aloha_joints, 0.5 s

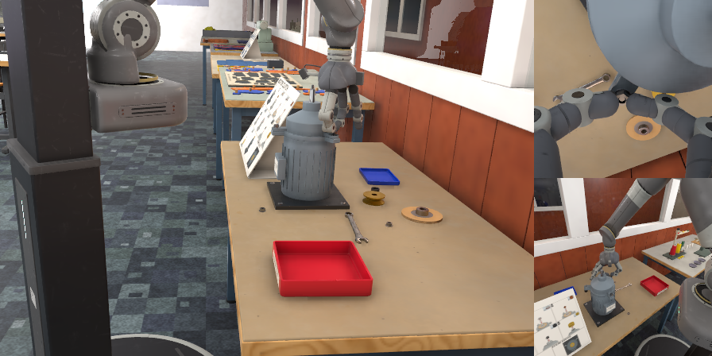R joints 8 30 -2 110 -11 46 -50, 566 -86 209, 0 0 -100, 89 46 0, 6, tips 0 -17 158, 30 108 170, 0 13 160, -30 108 170. Torso joints 763. Base. Camera -317 -1035 488, 55 77 -31, 82 -57 4
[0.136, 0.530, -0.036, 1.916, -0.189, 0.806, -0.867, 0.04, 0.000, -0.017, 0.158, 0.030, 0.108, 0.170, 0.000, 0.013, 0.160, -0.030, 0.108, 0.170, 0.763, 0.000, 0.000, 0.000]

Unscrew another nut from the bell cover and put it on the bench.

[-0.014, 0.542, -0.226, 1.914, -0.030, 0.816, -0.286, 0.03, 0.000, -0.015, 0.157, 0.030, 0.124, 0.159, 0.000, 0.011, 0.159, -0.030, 0.123, 0.158, 0.763, 0.000, 0.000, 0.000]
